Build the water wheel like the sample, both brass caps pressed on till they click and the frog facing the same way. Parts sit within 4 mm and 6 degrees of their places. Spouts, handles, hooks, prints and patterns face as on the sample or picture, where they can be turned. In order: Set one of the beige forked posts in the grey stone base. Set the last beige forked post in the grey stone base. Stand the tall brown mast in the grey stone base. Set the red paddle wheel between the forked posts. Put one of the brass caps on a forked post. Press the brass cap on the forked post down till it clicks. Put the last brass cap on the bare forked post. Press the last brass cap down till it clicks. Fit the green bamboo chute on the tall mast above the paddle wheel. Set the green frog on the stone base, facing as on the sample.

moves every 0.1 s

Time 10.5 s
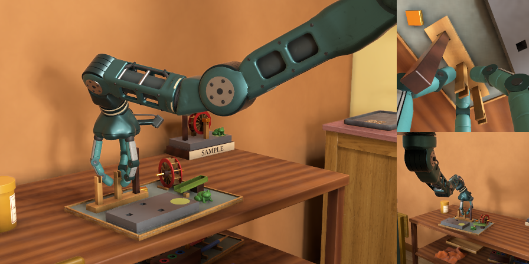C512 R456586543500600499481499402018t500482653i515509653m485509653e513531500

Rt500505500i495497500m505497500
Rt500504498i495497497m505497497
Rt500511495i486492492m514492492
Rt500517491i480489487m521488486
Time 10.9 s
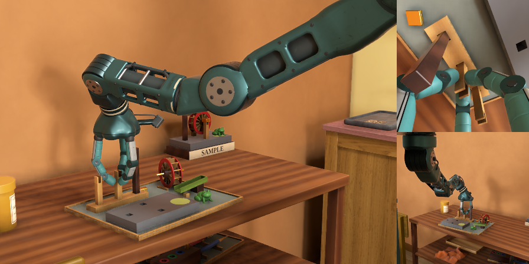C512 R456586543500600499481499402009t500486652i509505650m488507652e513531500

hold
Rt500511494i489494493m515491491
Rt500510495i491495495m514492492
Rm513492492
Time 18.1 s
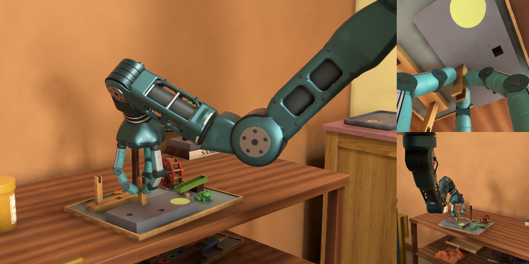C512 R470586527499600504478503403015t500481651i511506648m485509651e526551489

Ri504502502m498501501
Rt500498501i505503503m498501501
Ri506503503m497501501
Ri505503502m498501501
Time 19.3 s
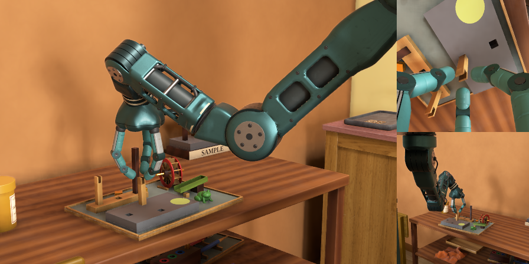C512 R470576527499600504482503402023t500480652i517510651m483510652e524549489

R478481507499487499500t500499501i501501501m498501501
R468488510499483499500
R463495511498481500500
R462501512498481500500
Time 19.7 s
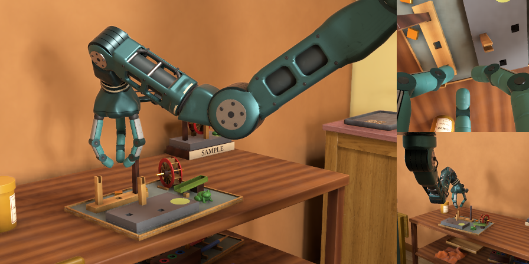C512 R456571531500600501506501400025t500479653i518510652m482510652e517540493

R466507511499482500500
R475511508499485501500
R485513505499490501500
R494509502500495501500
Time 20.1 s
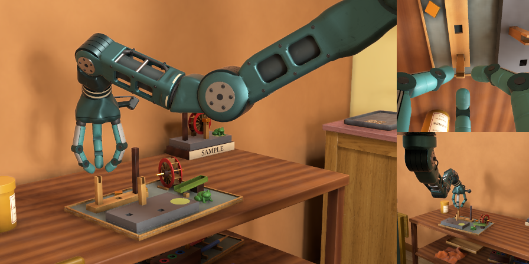C512 R447576534500600499524499403025t500479653i518510652m482510652e512533495

R498504500500498501500
hold
hold
R500506501500499500500
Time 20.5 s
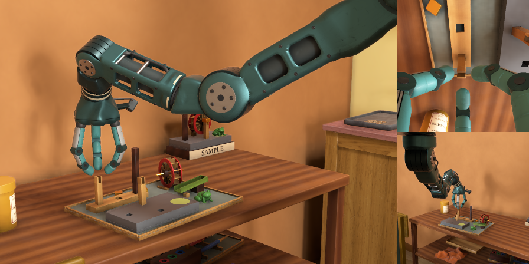C512 R447576534499600499525500403025t500479653i518510652m482510652e513533495

R500512502
R500516501500499500500
R500517500
R500515500
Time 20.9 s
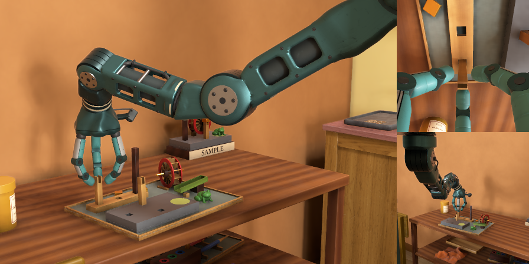C512 R447583534500600499526499404025t500479653i518510652m482510652e513534495

R500511500
R500506500
hold
hold
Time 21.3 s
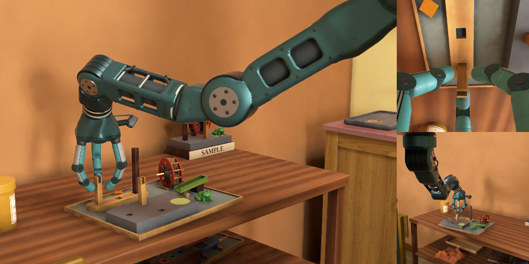C512 R447585534499600499526500404025t500479653i518510652m482510652e514535495

Rt500503500i498499500m502499500
Rt500505500i496498500m504498500
Rt500505500m504497500
Rt500505500i496498500m504497500
Rt500504500i496498500m504498500
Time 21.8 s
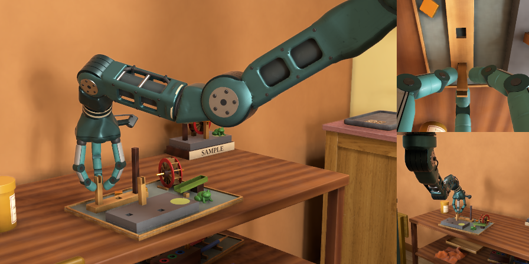C512 R447585534499600499526500404016t500484653i514508652m486508653e514535495

Rt500507497i492496496m508495496
Rt500514493i484490490m517490490
Rt500516491i480489487m521488486
Rt500513493i483490490m517490489
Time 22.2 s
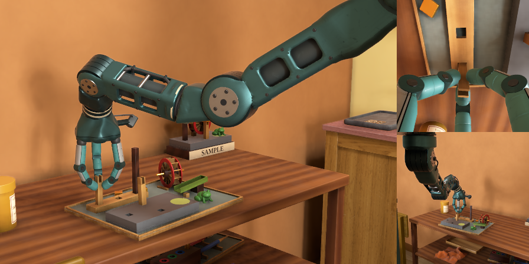C512 R447585534499600499526500404009t500488652i512507651m489506652e514535495

Ri484491490m516491490
Rt500511494i485491491m515491491
Rm514492491
hold
R500499500
R500494500
R501488500
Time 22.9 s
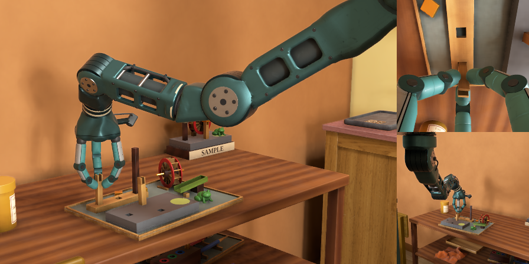C512 R447584534499600499526500404009t500488651i512507651m489506651e514535495

R502481499
R505477498500499501500
R514471494500498503500
R526468490500497505500
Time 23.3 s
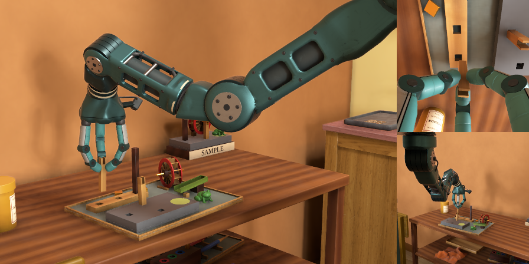C512 R451573532496600500528501404009t500488651i512507651m489506651e515537495

R537469485500496505500
R545473482500496505500
R550482480500496505500
R551491479500496505500
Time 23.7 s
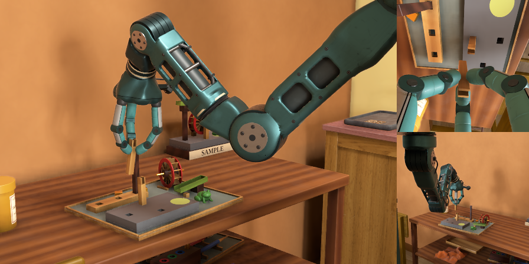C512 R469564525488599500533504406009t500488651i512507651m489506651e526550492

R546505481500497504500
R539518484500497504500
R528530489500497504500
R517535493500497504500
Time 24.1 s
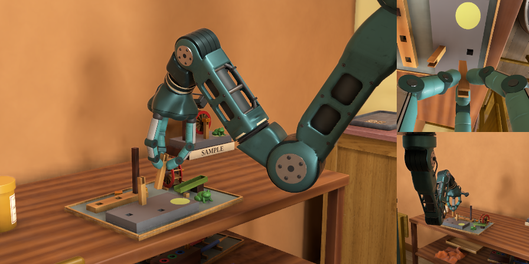C512 R483572519481598500537507407009t500488651i512507651m489506651e542562486

R508530497
R502521499500499501500
R500510500
hold
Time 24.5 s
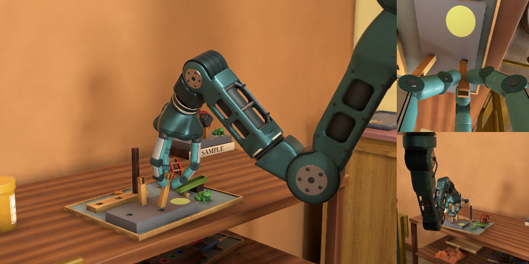C512 R484579518479598500538508408009t500488651i512507651m489506651e550566483

R500500500
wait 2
R500502500499498501500
R499504500498496501500
R499504500
R500503500
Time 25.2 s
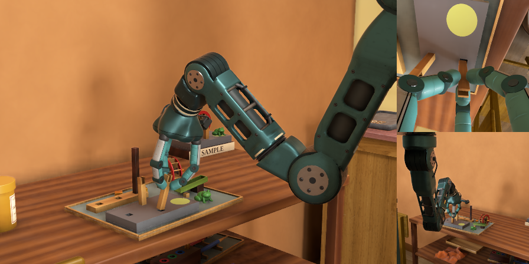C512 R484580518478598497541507409009t500488651i512507651m489506651e551566484

R502501500
R503500500
R503500500
R503501500
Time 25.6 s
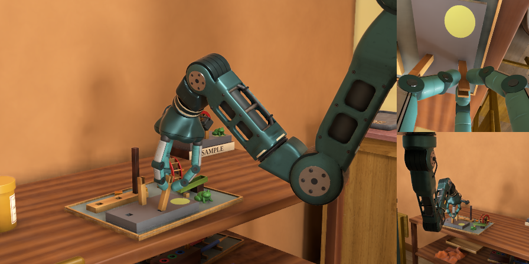C512 R484581518478598497541507409009t500488651i512507651m489506651e552567484

R502501500m515493492
R501502500i484490490m515493491
R497502500500500496500m515493491
R494502500500500491500m515493491
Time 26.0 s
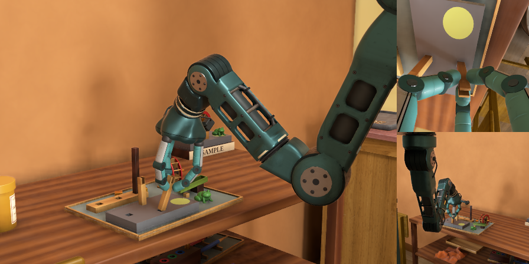C512 R485581518480598498541506409009t500488651i512507651m489506651e551566484

R491503499500500488500i484490490m516493491
R491503499501500487500i483490489m516492491
R492503499501500488500m516492491
R493503500501500490500m516493491
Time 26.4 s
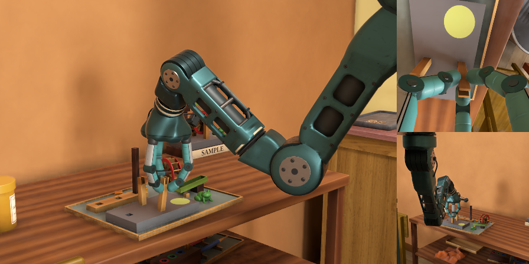C512 R482581518496600498541500409009t500488651i512507651m489506651e542562485

R495503500500500493500m516493491
Rt500512494m516492491
Ri483490489m516492491
Rm516492491
Rm516493491
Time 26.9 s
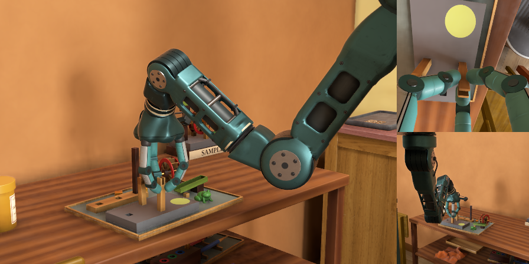C512 R481582518502600499541498409009t500488651i512507651m489506651e539560486

R500506500m516493491
R500509500m516493491
R500512499m516493491
R501512499m516493491
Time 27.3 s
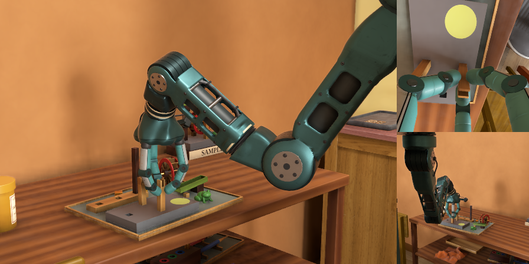C512 R481583518502600499541498409008t500488651i512507651m489506651e539561485

R501510499m516493491
Rm516493491
Rm517493491
Rm517493491
R500505500m517493491
R500503500m517493491
R500500500t500509495i487492492m513495493
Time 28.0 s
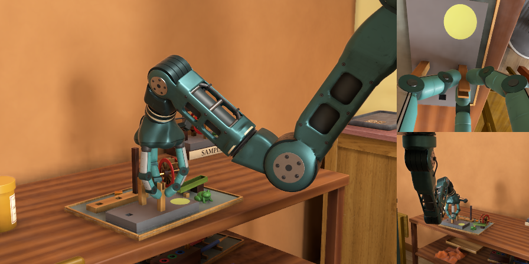C512 R481584518502600499541498409008t500488651i512507651m489506651e540561485

Rt500503499i495497498m505498498
Rt500499500i501500500m499500500
Rt500499500
Rt500498500i501501500m499501500
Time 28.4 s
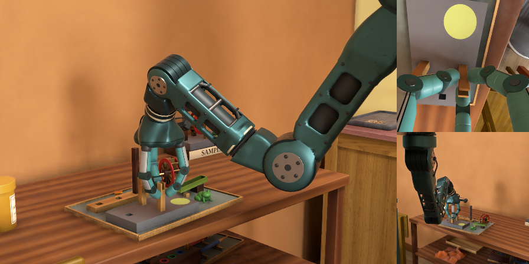C512 R481584518502600498541498409012t500486652i513508651m487507652e540561485

Rt500498500i502501500m498501500
Rt500494500i505503500m495503500
Rt500493500i506503500m494503500
Ri504502501
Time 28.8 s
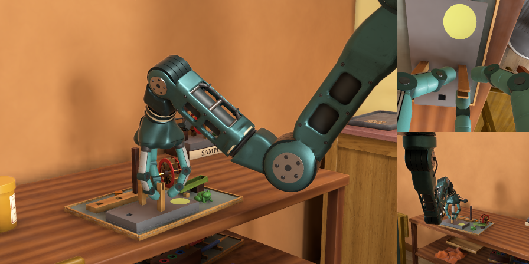C512 R481585518502600498541497409024t500480652i518510651m483510652e540561485

Rm497502501
Rt500499501
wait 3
R500492500
R499484501t500501500i499500500m501499500
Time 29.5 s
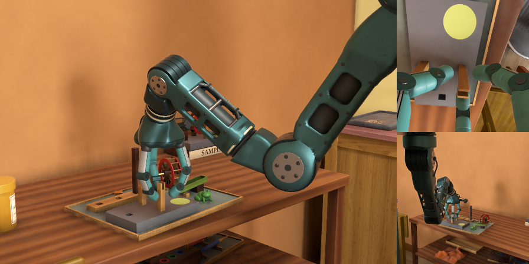C512 R481584518502600498541498409027t500478653i519511652m481511653e540561485

R499476502
R498472504
R494472512500501500500
R490476522500502500500
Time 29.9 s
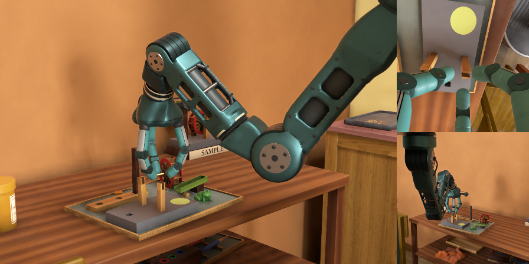C512 R480573520502600499541498409025t500479653i518511652m482511652e534557488

R485480534500502501500
R480482542501503501500
R478484547501503501500
R478487547501503501500
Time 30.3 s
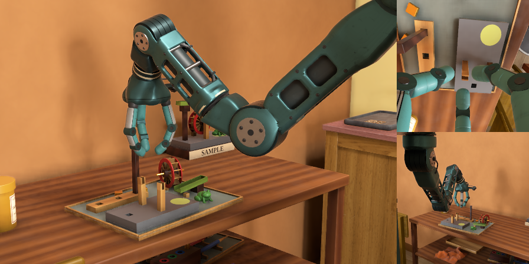C512 R472565536502600499537498407025t500479653i518511652m482511652e526547498

R480493543501503501500
R483498536
R488504526501501501500
R493507515501501501500
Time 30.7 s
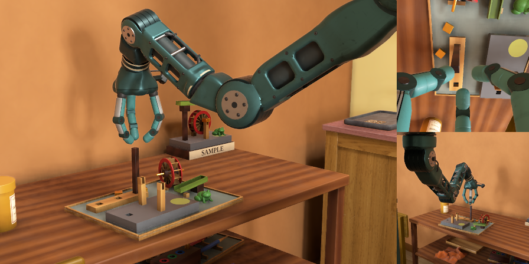C512 R465564551501600499535499406025t500479653i518511652m482511652e521538506

R497506507501501501500
hold
hold
hold
